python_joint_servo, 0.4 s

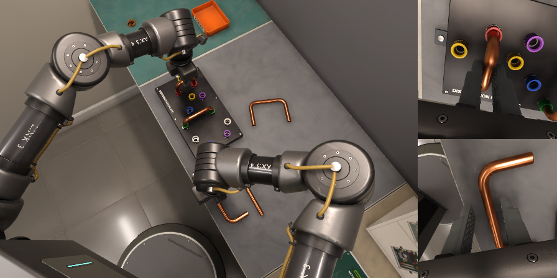R joints 99 3 -117 116 -63 -3 144, 394 -51 895, 0 0 -100, 83 -55 0, 32. L joints 97 4 -128 47 -66 30 104, 676 189 932, 0 1 -100, -55 -83 -1, 13. Torso joints 760. Base. Camera 271 -113 1745, 30 16 -94, 44 -90 -2
right.servo_j([1.722, 0.052, -2.034, 2.029, -1.096, -0.056, 2.515])
right.gripper.move(0.032)
left.servo_j([1.702, 0.075, -2.238, 0.828, -1.150, 0.523, 1.809])
left.gripper.move(0.013)
torso.move(0.760)
base.move(0.000, 0.000, 0.000)

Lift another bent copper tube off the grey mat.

right.servo_j([1.654, 0.042, -2.068, 1.981, -1.082, -0.111, 2.476])
right.gripper.move(0.000)
left.servo_j([1.691, 0.074, -2.238, 0.823, -1.144, 0.518, 1.809])
left.gripper.move(0.000)
